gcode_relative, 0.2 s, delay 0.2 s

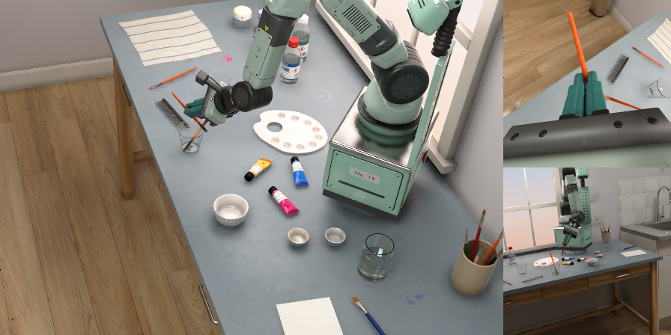R 455 157 1007, 77 -14 -63, 17 -90 41, 6. Camera -247 1519 2253, 26 -68 -68, -90 -42 7

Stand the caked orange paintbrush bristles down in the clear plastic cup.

G91 G1 X17.9 Y-18.7 Z-5.0 A2.8 B-1.3 C-3.0 S0.2
